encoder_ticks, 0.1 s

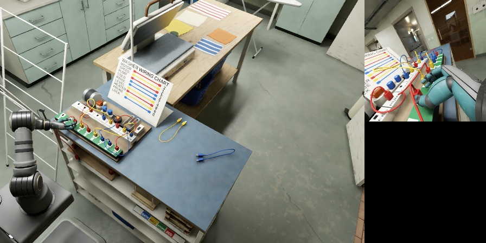R joints -40 43 16 103 97 -88 43, 476 209 982, 93 -7 -35, -7 -100 0, 30, tips 13 18 104, 18 61 105, 3 61 105. Torso joints 574. Base. Camera -134 -741 2156, 62 27 -73, 51 -85 12
1597,2533,2231,3219,3150,1047,2532,30,13,18,104,18,61,105,3,61,105,574,0,0,2048

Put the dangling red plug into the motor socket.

1584,2458,2258,3273,3189,1017,2522,31,13,17,105,18,61,106,3,61,105,574,0,0,2048
